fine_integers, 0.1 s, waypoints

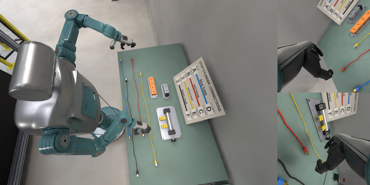R 445 -237 83, 0 -58 -82, 100 0 0, 30, tips 16 14 112, 16 74 108, 6 44 74. L 428 411 234, 0 20 -98, -100 0 0, 36, tips 15 -7 121, 16 -74 108, 6 -43 74. Base. Camera 445 -296 1006, 1 38 -93, 99 -14 -4
44500,-23724,8308,18655,18747,-5916,3008,1620,1351,11201,1644,7364,10793,608,4353,7430,42766,41090,23374,-21165,21143,2224,3641,1550,-696,12131,1636,-7362,10797,572,-4312,7419,0,0,0

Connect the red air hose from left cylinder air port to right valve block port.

44500,-23724,6308,18656,18752,-5891,1656,1662,2367,10574,1815,6289,10523,609,4353,7325,43039,43071,17374,-20327,20285,3609,1785,1693,-2387,10663,1755,-6796,10805,571,-4311,7408,15,57,-1
